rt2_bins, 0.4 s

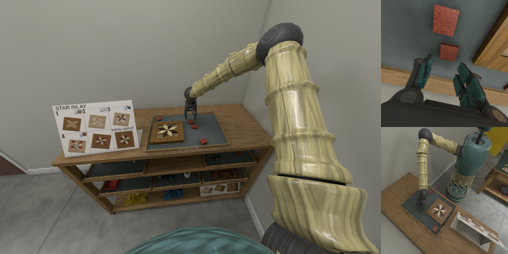R 911 -312 67, 35 -11 -93, 31 95 0, 55. Camera 132 -30 611, 74 -27 -62, -34 -94 0

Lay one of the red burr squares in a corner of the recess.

0 128 128 127 128 128 129 129
